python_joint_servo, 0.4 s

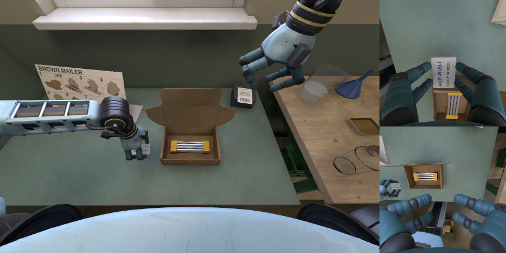R joints 134 54 -107 113 -56 92 -30, 395 -175 372, 0 14 -99, -5 -99 -14, 33, tips 19 -25 109, 19 25 109, -19 25 109, -19 -25 110. L joints 97 61 -113 134 -100 76 75, 336 190 116, 0 1 -100, 100 1 0, 42, tips 19 30 130, 19 -28 131, -19 -27 130, -19 31 131. Torso joints 724. Base. Head 0 57. Camera 123 0 610, 54 0 -84, 0 -100 0
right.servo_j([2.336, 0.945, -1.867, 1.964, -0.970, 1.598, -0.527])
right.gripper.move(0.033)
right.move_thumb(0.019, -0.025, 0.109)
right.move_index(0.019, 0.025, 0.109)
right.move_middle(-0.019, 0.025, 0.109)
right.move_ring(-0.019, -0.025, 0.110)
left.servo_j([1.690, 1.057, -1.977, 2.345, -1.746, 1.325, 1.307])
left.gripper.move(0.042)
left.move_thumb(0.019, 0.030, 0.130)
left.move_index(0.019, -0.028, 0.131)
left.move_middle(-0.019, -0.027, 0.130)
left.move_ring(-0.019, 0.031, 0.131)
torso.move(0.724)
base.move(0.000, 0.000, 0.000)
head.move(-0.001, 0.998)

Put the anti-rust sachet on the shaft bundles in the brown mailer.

right.servo_j([2.336, 0.948, -1.867, 1.967, -0.970, 1.596, -0.527])
right.move_thumb(0.019, -0.024, 0.109)
left.servo_j([1.625, 0.590, -1.858, 2.089, -1.663, 1.327, 1.504])
left.gripper.move(0.027)
left.move_thumb(0.019, 0.025, 0.130)
left.move_index(0.019, -0.019, 0.129)
left.move_middle(-0.019, -0.015, 0.128)
left.move_ring(-0.019, 0.018, 0.128)
head.move(0.000, 0.998)
